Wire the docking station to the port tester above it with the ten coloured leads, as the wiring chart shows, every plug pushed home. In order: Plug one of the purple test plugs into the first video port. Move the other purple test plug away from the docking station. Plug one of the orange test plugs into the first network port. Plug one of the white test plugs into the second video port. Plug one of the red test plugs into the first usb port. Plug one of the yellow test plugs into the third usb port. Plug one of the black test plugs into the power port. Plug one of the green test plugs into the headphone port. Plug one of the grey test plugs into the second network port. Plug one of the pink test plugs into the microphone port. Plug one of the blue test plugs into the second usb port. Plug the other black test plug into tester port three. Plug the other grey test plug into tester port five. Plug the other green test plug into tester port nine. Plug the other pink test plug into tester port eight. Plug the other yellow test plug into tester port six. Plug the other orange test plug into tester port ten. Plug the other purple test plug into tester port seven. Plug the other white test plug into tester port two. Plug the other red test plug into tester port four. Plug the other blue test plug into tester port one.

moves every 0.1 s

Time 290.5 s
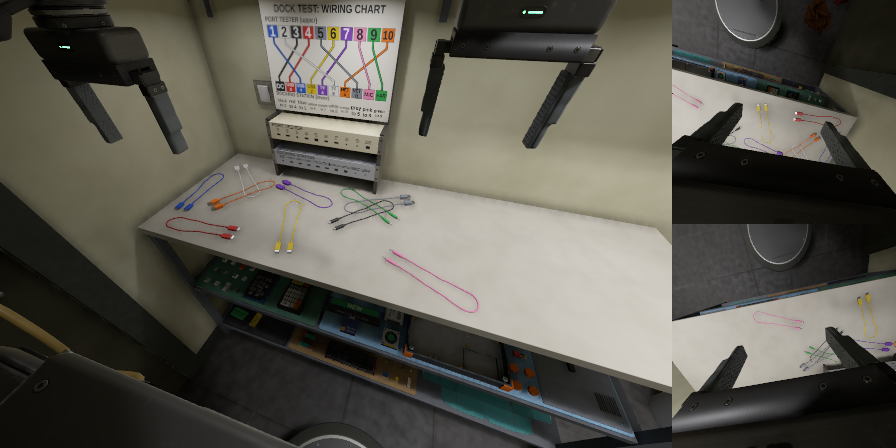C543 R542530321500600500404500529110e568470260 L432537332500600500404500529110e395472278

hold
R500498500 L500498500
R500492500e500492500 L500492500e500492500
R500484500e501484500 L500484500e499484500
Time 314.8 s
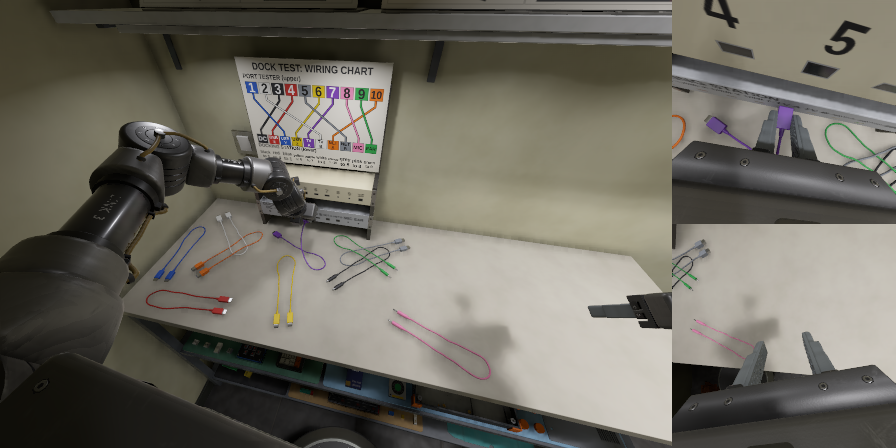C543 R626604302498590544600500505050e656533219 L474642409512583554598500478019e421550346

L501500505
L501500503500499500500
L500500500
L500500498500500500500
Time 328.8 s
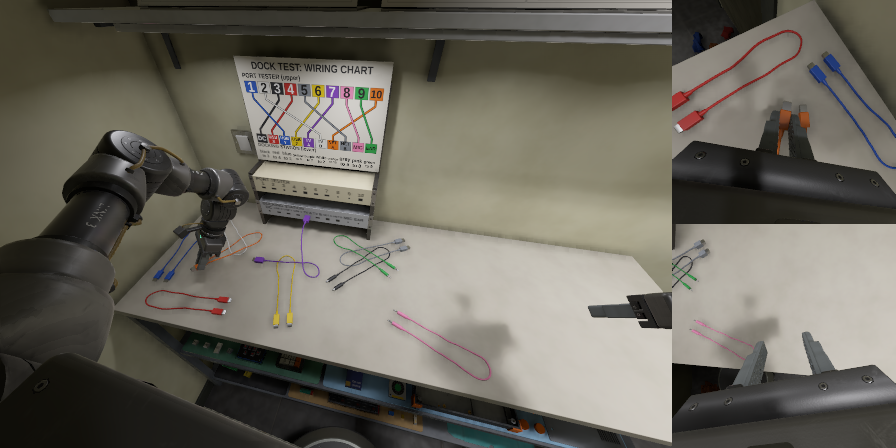C543 R626604301498590543600500505050e656533218 L393651364454584471446500584014e409552342

L520469505499514500500e504473500
L530473508499522501500e513474502
L542477511500530501500e522475504
L549481513500536500500e526476504
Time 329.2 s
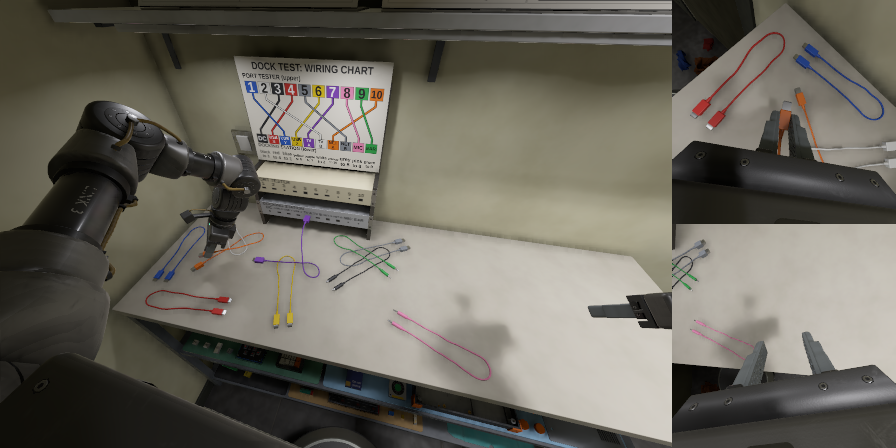C543 R626604301498590543600500505050e656533218 L405639368447584486474500596014e413540343

L552484514500538500500
L553487514500538500500
L554490514500539500500
L554493513500539499500
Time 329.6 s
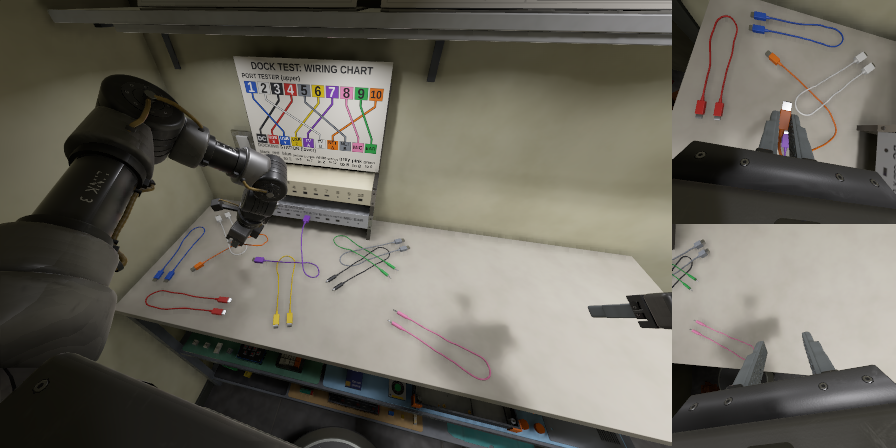C543 R626604302498590543600500505050e656533219 L427633373448584516529500596014e425533344

L554496511500538499500e524488500
L554498510500538500500
L554500509500539500500e512500501
L555501509500539499500e503507502
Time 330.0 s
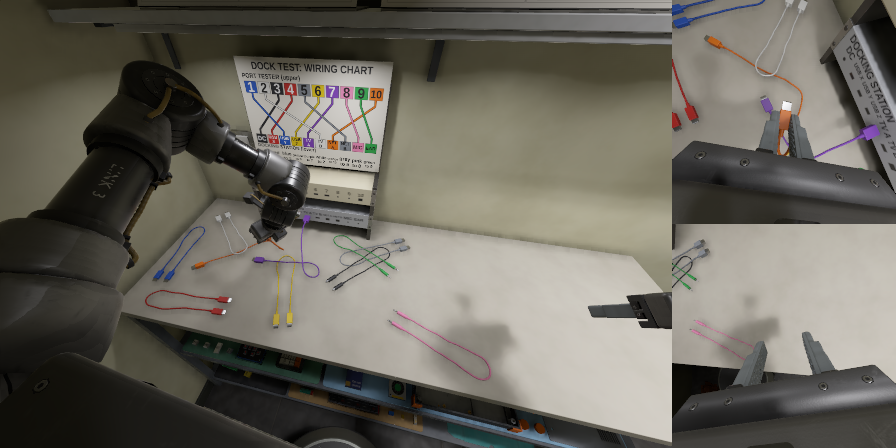C543 R626604301498590543600500505050e655533219 L450632378464584541576500565014e434530345

L554504510500539499500e496514503
L555505512500539499500e488519503
L554507515500538499500e485523503
L553509518501536499500
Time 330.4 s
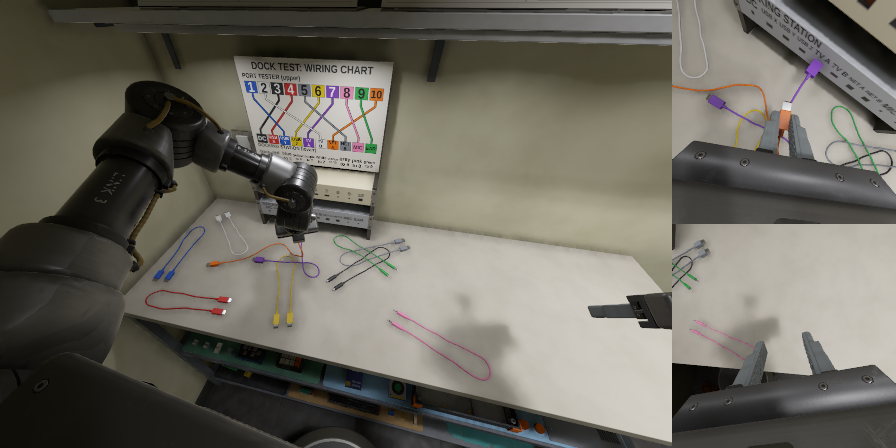C543 R626604301498590543600500505050e656533218 L473634382492584553599500515014e432537346

L545511521501530499500
L536512523500523499500e493524502
L523513525500514499500
L512513525500507499500
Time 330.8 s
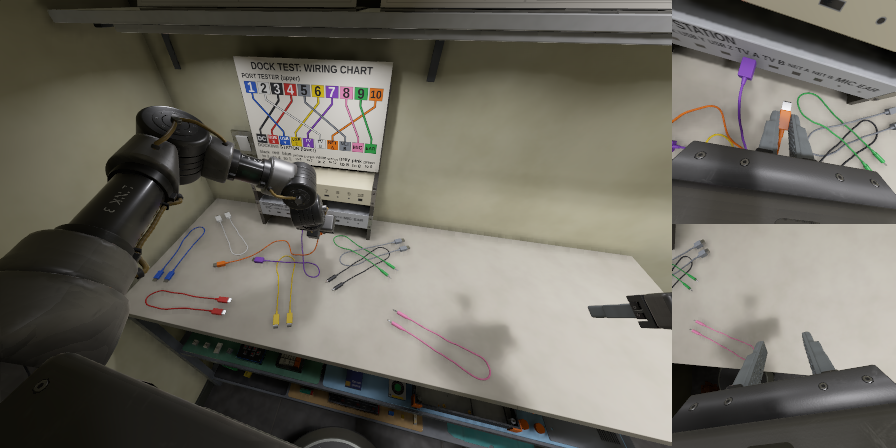C543 R626604301498590543600500505050e655533218 L489639391510584553598500481014e431545347

L506511521
L502507515
L501504508
hold
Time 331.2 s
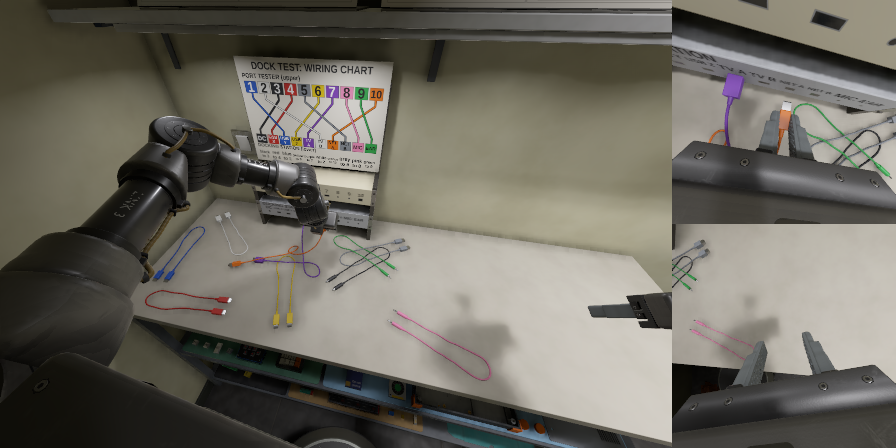C543 R626604301498590543600500505050e655533218 L491642398512584553598500479014e433549347

hold
hold
hold
L500500503
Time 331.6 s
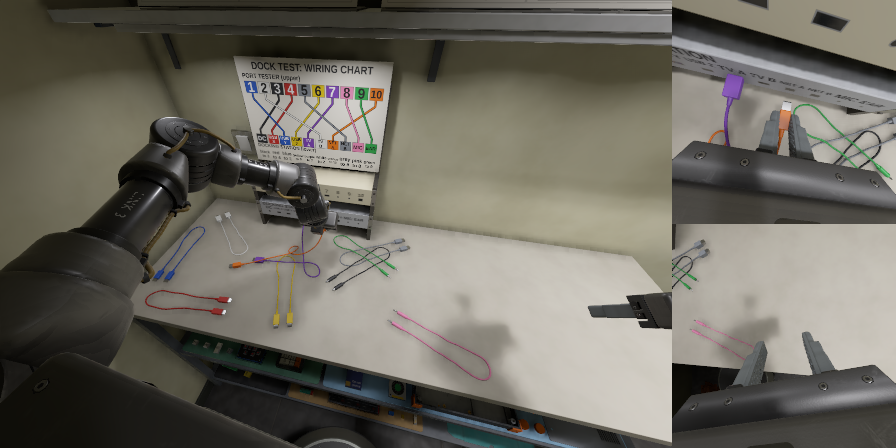C543 R626604301498590543600500505050e656533218 L491643398512584553598500479014e433549347

L501500506
L502500509
L502499512501501500500
L502499513
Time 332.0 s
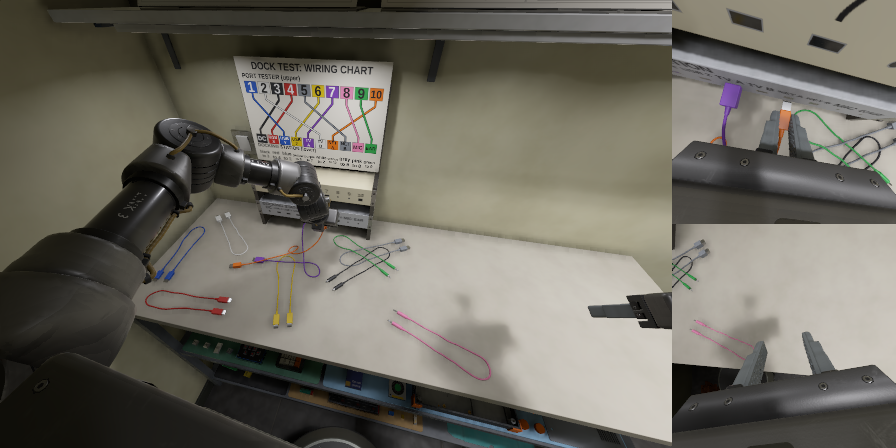C543 R626604301498590543600500505050e655533218 L491642402512584553598500479014e434550347

L501500512501500500500
L501500511502499500500
L501500512
L501500511
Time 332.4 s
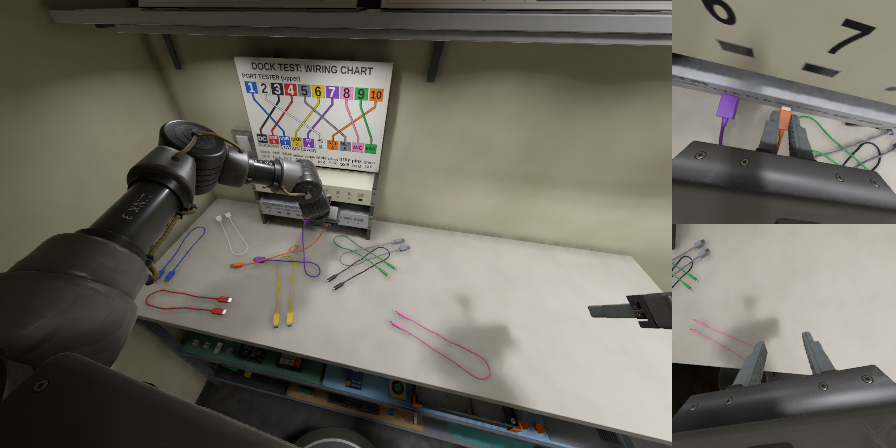C543 R626604302498590544600500505050e656533219 L492643405512584553598500478014e436551348

L501500511
hold
L500500507
hold
hold
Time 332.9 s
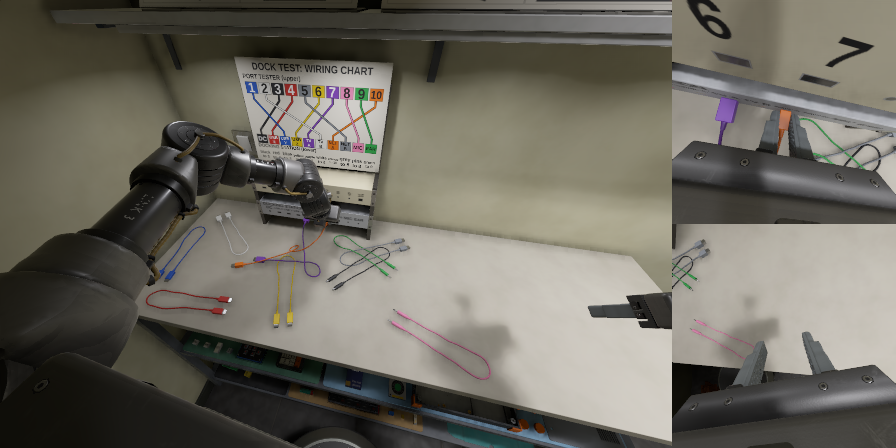C543 R626604302498590544600500505050e656533219 L493643406512584553598500478014e437551348

L500500505
L500500503501500500500
L499500501500500500500
L499500499
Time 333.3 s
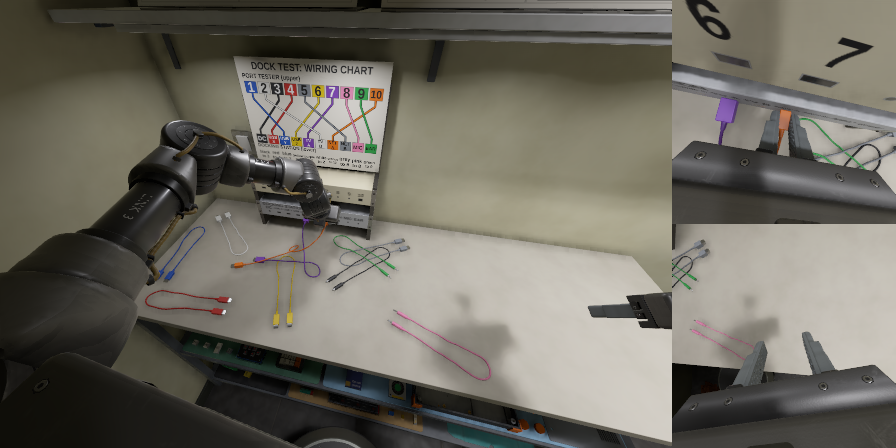C543 R626604301498590543600500505050e656533218 L492642405512584553598500478014e436551347

hold
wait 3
L500500500500500500510
L500500500500500500509
hold
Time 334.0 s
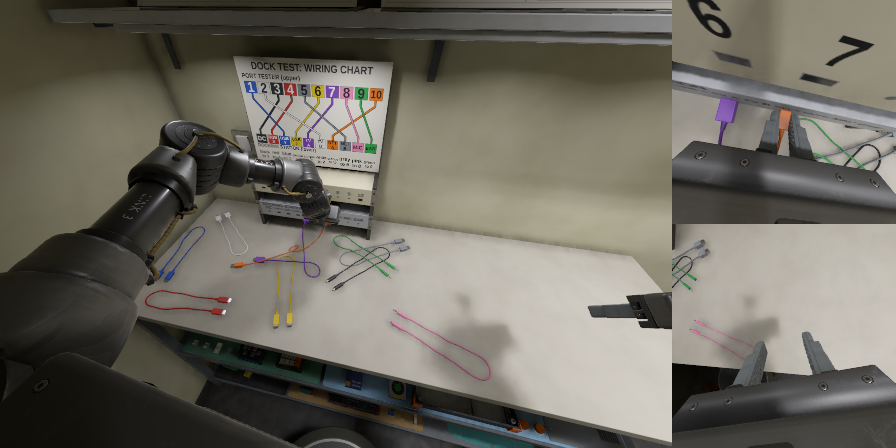C543 R626604301498590543600500505050e655533218 L492642405512584554598500478016e436551347

hold
L499498498
L499495495
L498489489
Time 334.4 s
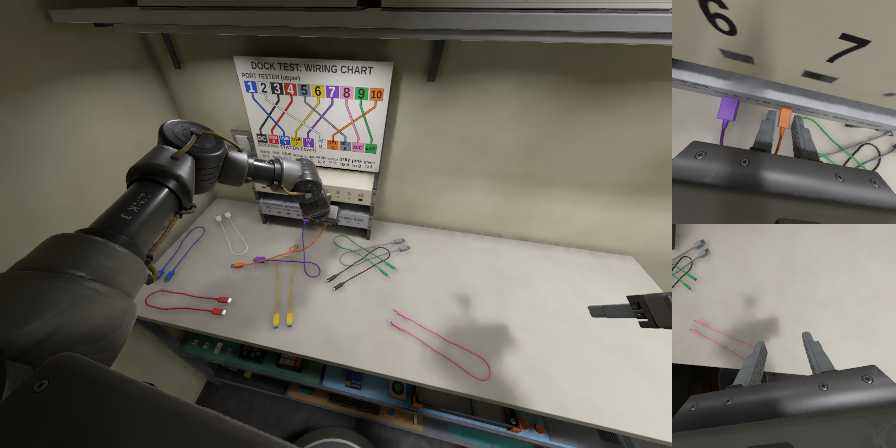C543 R626604301498590543600500505050e655533218 L492642404512584554598500478023e435550347

L496485483
L494479476
L492477471e486478497
L484479470500498500500
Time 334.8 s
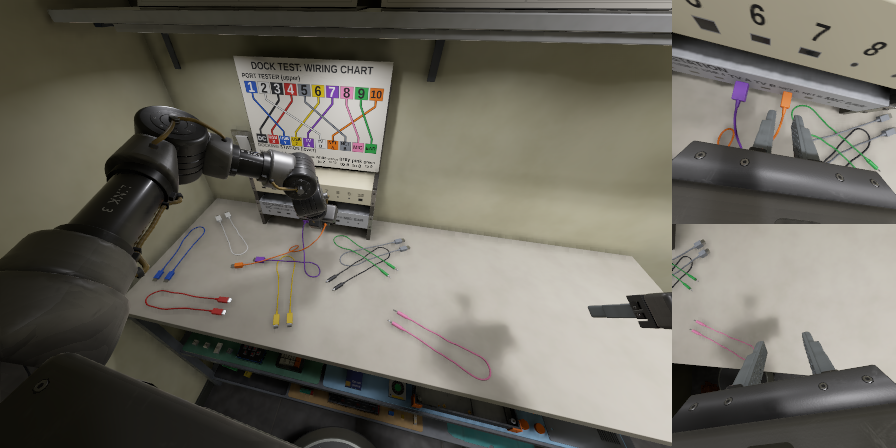C543 R626604301498590543600500505050e656533218 L490634395512583554598500478023e430543346

L473484473501495500508
L460491482502492500500
L448499491503489500531
L437505498503486500500e460501490
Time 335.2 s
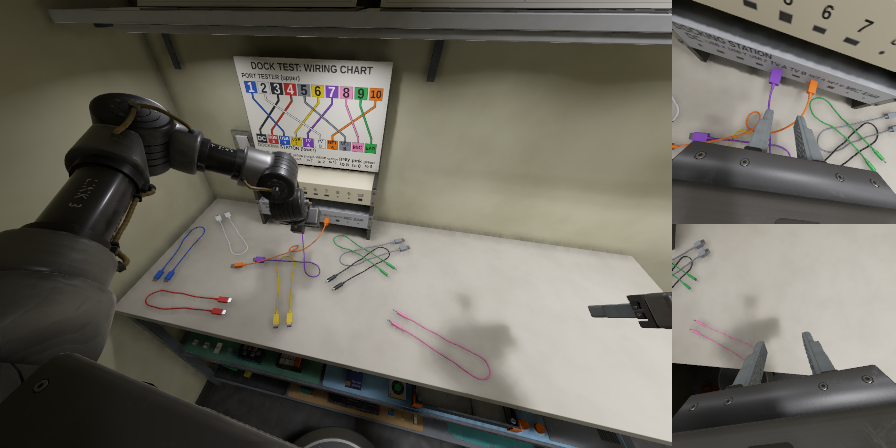C543 R626604302498590543600500505050e655533219 L474629387506582557599500488037e417539344

L431507502503485500533e457505488
L431505505504485500500e451515484
L430504505504485500506e453515483
L431503506504484501500
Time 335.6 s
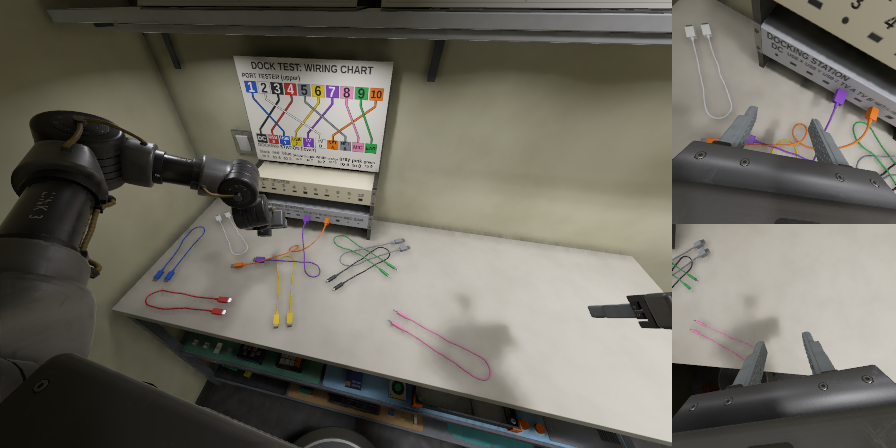C543 R626604301498590543600500505050e656533218 L446632389494579562599500510072e398543338

L431503509504484501500
L434506513504485501500
L437509518504485501500e472516483
L442513527504486502500e484517489
